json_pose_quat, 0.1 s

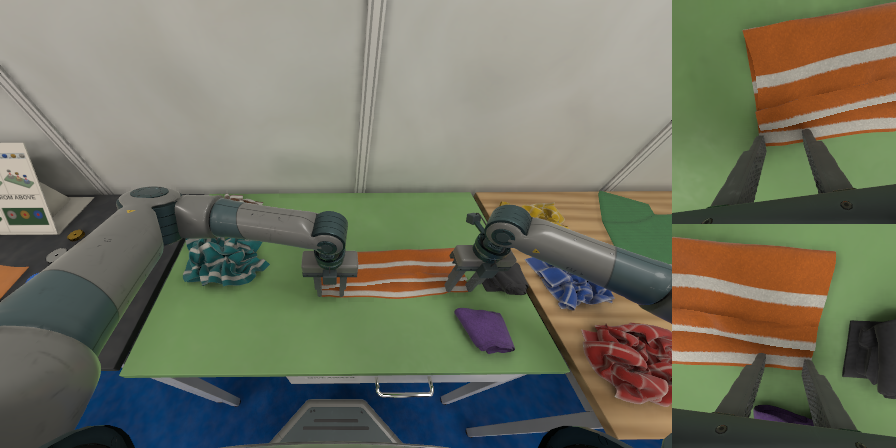R 473 -351 822, 0 2 -100, 1 -100 -2, 50. L 458 14 822, 1 1 -100, 0 -100 -1, 50. Base. Head 0 48. Camera 134 -2 1467, 67 0 -75, 0 -100 0
{"right": {"position": [0.473, -0.351, 0.822], "rotation": [0.009, -1.000, -0.003, 0.000], "gripper": 0.050}, "left": {"position": [0.458, 0.014, 0.822], "rotation": [0.004, -1.000, -0.001, -0.006], "gripper": 0.050}, "base": [0.000, 0.000, 0.000], "head": [0.001, 0.838]}

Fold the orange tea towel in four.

{"right": {"position": [0.473, -0.351, 0.817]}, "left": {"position": [0.458, 0.015, 0.817], "rotation": [0.005, -1.000, -0.001, -0.005]}}
